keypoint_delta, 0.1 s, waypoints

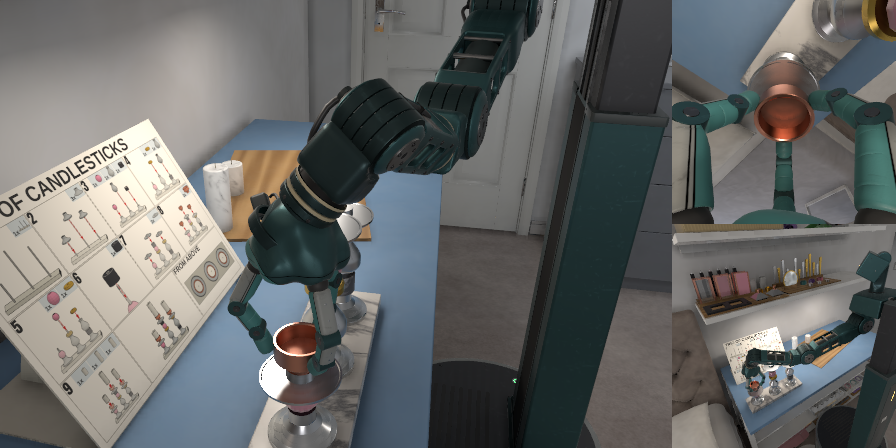R -34 374 474, 0 100 -1, 100 0 -1, 53, tips 0 -35 152, 31 18 152, -30 17 152. Base. Camera 1285, 0 45 89, 100 -1 0

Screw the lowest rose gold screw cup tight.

R500500500494499494503499504t500499500i500500500m498501500 B500500500
